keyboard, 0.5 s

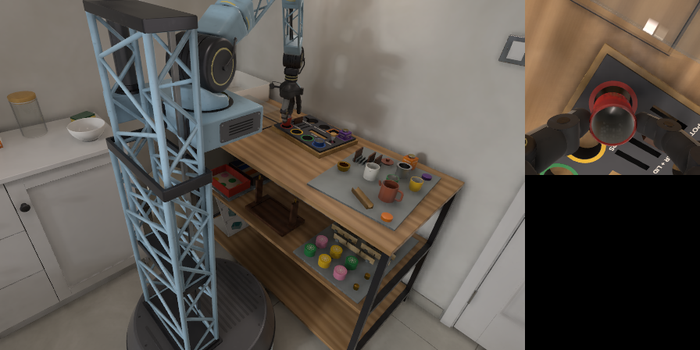R 155 632 1490, 0 100 1, 39 -1 92, 39, tips 0 -32 176, 30 95 176, 0 30 177, -30 95 176. Base. Camera 1499, 3 55 83, 100 -5 0

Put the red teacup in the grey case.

> f29 l1 x14
